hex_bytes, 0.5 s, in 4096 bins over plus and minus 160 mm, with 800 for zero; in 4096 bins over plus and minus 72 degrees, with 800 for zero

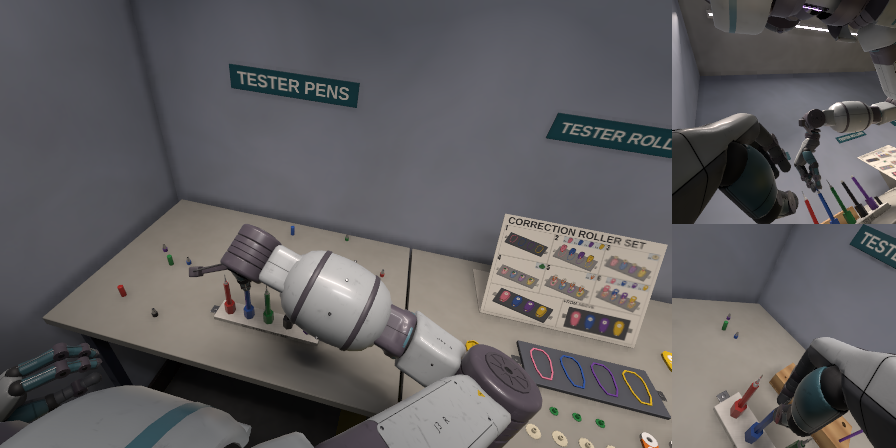R -170 607 553, -4 100 9, -22 -10 97, 0, tips 22 47 153, 24 69 155, 9 54 86. L -418 632 323, 74 26 62, -20 96 -17, 30, tips 22 -33 154, 30 -83 155, 6 -84 154. Base. Camera 1598, 5 60 80, 100 -8 0

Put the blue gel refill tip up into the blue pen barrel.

7FE7FB83F800800800FFF8007E380C7FA81D80C800800800800800800800800800BFD800800800800800800800800800800800800
